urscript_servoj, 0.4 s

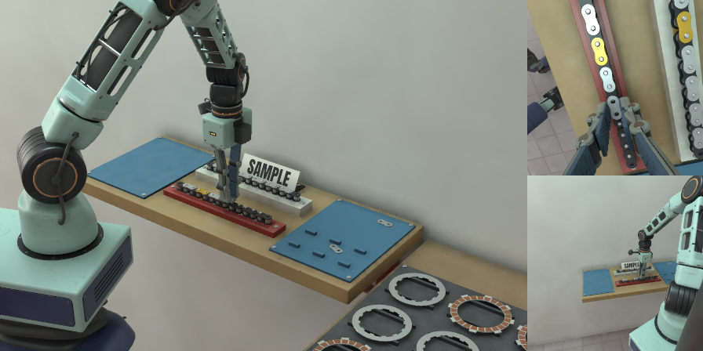R joints 56 33 37 115 -29 42 -69, 424 -188 940, 0 0 -100, 93 -37 0, 16. Torso joints 398. Base. Camera -1154 -693 1846, 85 23 -47, 26 -97 0
servoj([0.9735, 0.5700, 0.6462, 2.0078, -0.5105, 0.7289, -1.2003])
rq_move(226)
set_torso([0.398])
set_base([0.000, 0.000, 0.0000])

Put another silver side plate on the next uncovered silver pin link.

servoj([0.9666, 0.5807, 0.6353, 2.0089, -0.5187, 0.7167, -1.1917])
rq_move(231)
